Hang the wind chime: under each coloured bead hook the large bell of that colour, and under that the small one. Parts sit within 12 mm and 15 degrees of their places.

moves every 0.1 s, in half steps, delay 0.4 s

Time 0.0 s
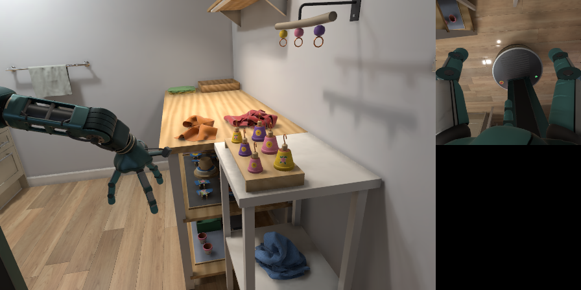C521 R440599408505600502459504409148t500416653i573542653m427542653e370516384

hold
R504500492494494496500t500506500i495497500m505497500
R510500481487484488500t500512500i490494500m510494500
R519498470476470481500t500511500i490494500m510494500
R525496457467460473500t500509500i491495500m509495500
R532490448457450469500t500506500i491495500m509495500
R538482440450442467500t500505500i491495500m509495500
R542474438447438470500t500505500i491495500m509495500
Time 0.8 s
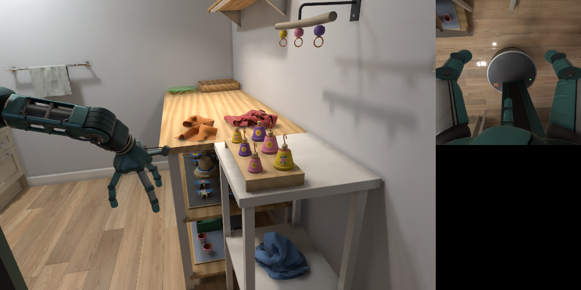C521 R442599405511599496467500406134t500425653i565538653m435538653e370516383

R544470440443438471500t500507500i491495500m509495500
R546464443443438476500t500508500i491495500m509495500
R544458446440438481500t500508500i490494500m510494500
R543454447438438486500t500508500i490494500m510494500
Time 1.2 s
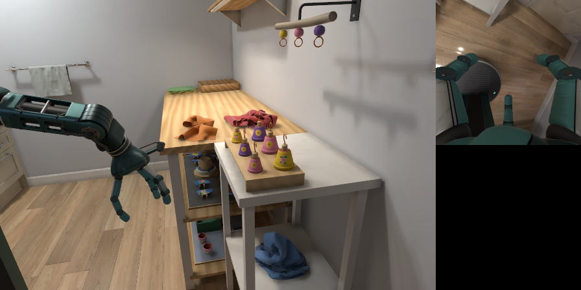C521 R450596393540588474502471404113t500433653i555532653m445532653e367515383

R541450447437438491500t500508500i490494500m510494500
R539446448435440498500t500508500i490494500m510494500
R537444449434442505500t500508500i495497500m505497500
R536440447432446512500t500511500i496498500m504498500
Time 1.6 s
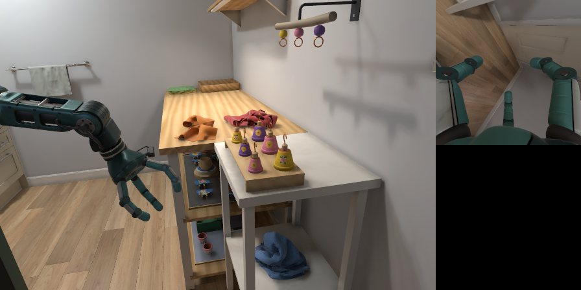C521 R461587380568565466534432435090t500442653i544525653m456525653e366515384

R533438444430450519500t500505499i498499499m502499499
R532432440430452525500t500507499i488493497m512493497
R528428435431456533500t500503500i499500500m501500500
R524422430433464543500t500505500
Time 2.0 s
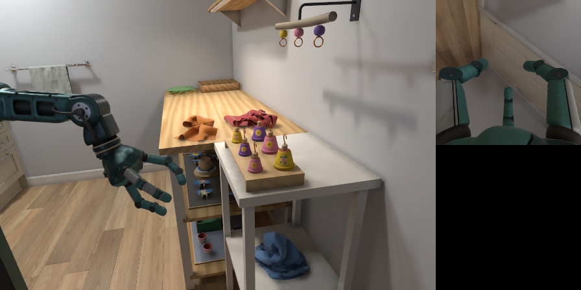C521 R469575369582550473551414494068t500452653i534520653m466520653e366515386

R521416427435470551500i505503501m495503501
R516410426441478555500
R510404426447486559500
R506404432456494560500
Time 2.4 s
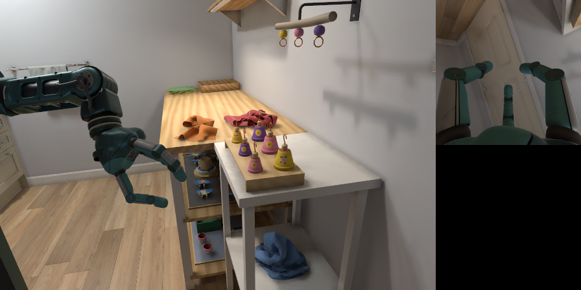C521 R475560355580555476558440554055t500460652i529517652m471517652e373516386

R502406440466502559500
R498420454475506549500
R497436469484506538500
R498458482491506522500
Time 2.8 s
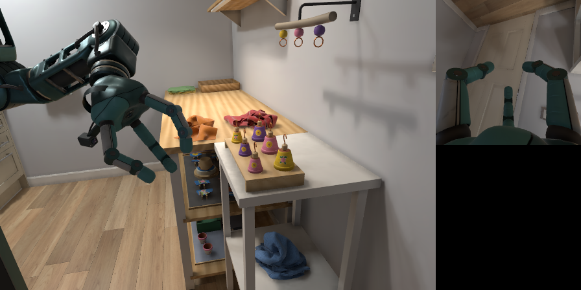C521 R477541339557572460562495578059t500462652i533519652m467519652e389517385

R499478490495504510500
R499492496498502505500
hold
hold
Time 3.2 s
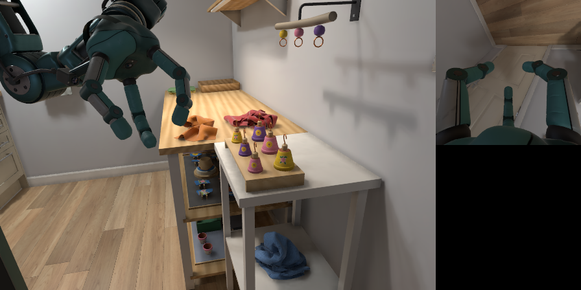C521 R476526330532578447561526575059t500462652i533519652m467519652e409513382

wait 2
B500500501
B502500506
B506500515
B511500527
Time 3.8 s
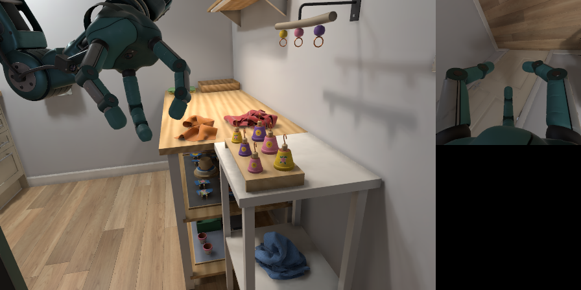C521 R476523328526579444561531573059t500462652i533519652m467519652e412512381

B516500537
R506502504 B519501547
R504502505 B522501555
B525501561
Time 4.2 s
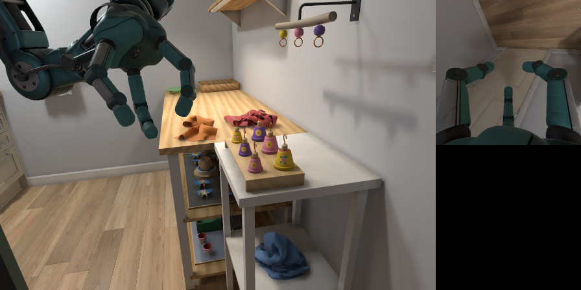C521 R478523332528579445559531575059t500462652i533519652m467519652e413512383

B528502567
B530502574
R501500504500498500500 B531502576
B532502578
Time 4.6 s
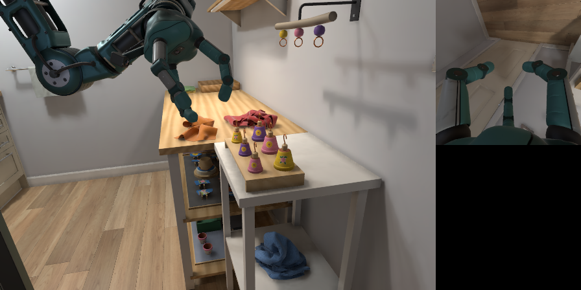C521 R492524353536579450547531583059t500462652i533519652m467519652e419512392

B532503580
B532503580
B532503576
B530502571
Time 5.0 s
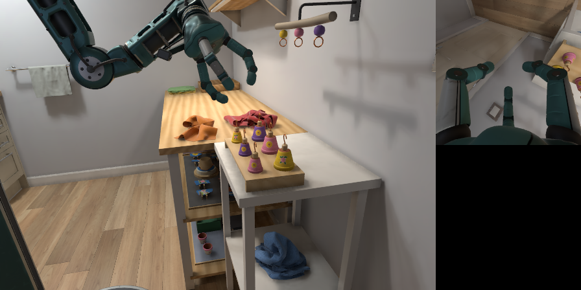C521 R507524387546579460527531591059t500462652i533519652m467519652e427512409

B528502567
B526502562
B523502556
B519501547
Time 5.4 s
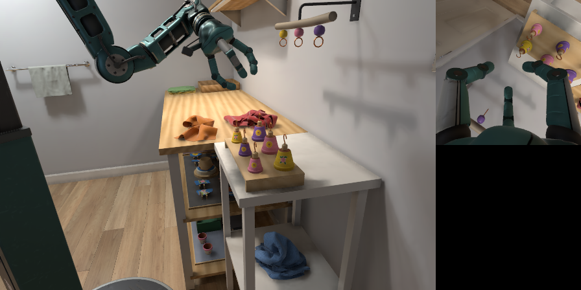C521 R514524427555579472504531595059t500462652i533519652m467519652e431512429

R499498496 B516501538
B512501529
B508501519
R501500496 B503501509
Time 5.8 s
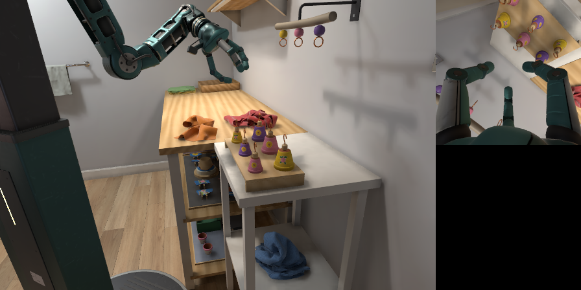C521 R512524458559579482487531594059t500462652i533519652m467519652e430512445

R501500496500502500500
hold
hold
hold
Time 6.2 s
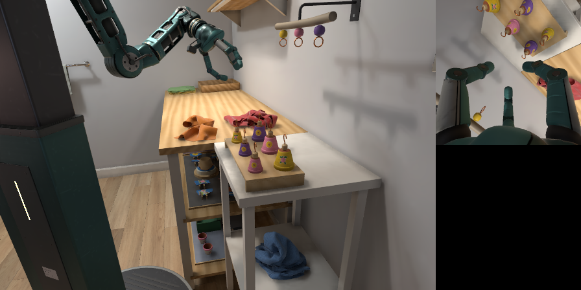C521 R510523471560579487479531593059t500462652i533519652m467519652e429512453

R501500502
hold
hold
hold
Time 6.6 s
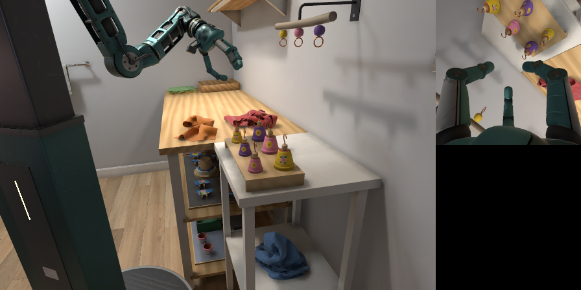C521 R510523470560579487480531593059t500462652i533519652m467519652e429512453

R499502498 B500500500
R500512500e500512500
R501528502e500530500
R501542502e500542500
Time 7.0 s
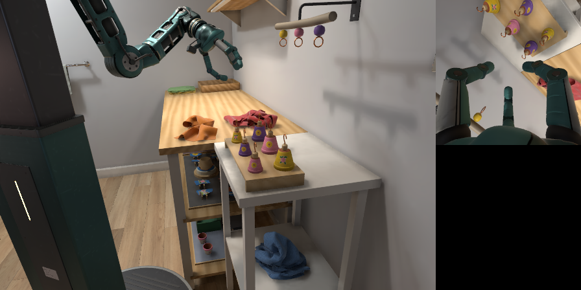C521 R510523470560579487480531593059t500462652i533519652m467519652e429512453

R500552500e497544497
R500550500e497542497
R499544498e499540498
R500540500e500540500
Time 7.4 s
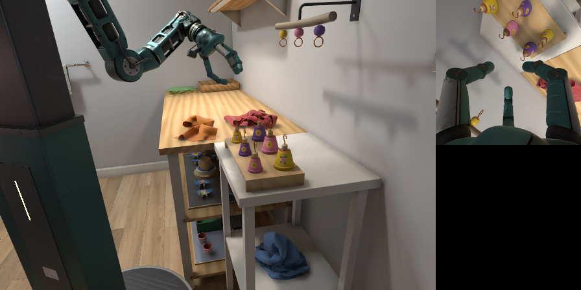C521 R510528470560579487480531593059t500462652i533519652m467519652e429515453

R500538500e500540500
R500536500e501540502
R500530500e503540503
R500518500e503530503
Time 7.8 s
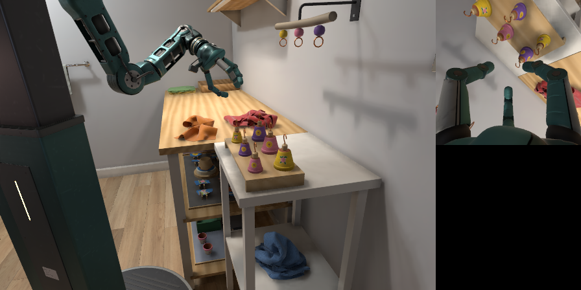C521 R510538470560579487480531593059t500462652i533519652m467519652e429524453

hold
hold
hold
hold
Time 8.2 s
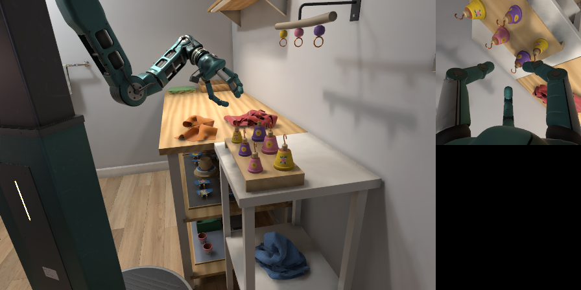C521 R510546470560579487480531593059t500462652i533519652m467519652e429533453

R501504502
R509512514501502502500
R518522527501506502500
R529534540501508504500
R537544550501510504500
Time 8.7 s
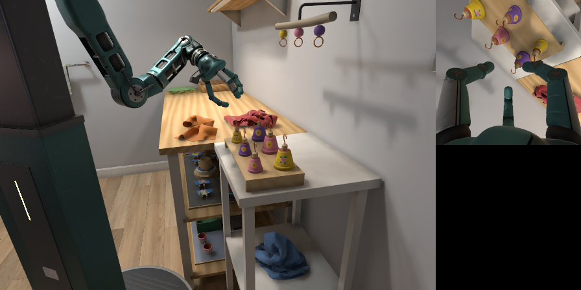C521 R510546470560579487480531593059t500462652i533519652m467519652e429535453

R542554551501510504500
R539558543501510504500
R529552522501508504500
R518542504
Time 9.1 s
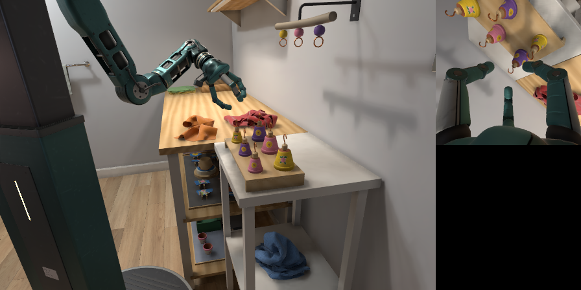C521 R514551475558580485483530594059t500462652i533519652m467519652e433532457

R509526497
R503512497
hold
hold
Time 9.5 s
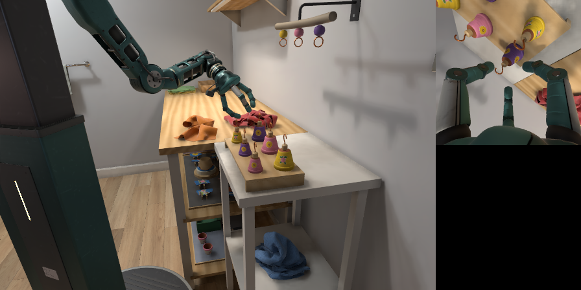C521 R522562484555581481490530595059t500462652i533519652m467519652e441526466

hold
R508516497
R514536493
R518548491501500502500
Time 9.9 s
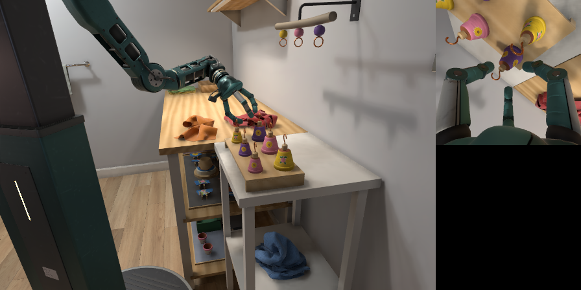C521 R523566484555582481490529595059t500462652i533519652m467519652e442526466

R521550493t500502500i498499500m502499500
R519544493i496498499m504498499
R515536495t500506499i492495498m508495498
R508520497502500499500t500501500i499499500m501499500
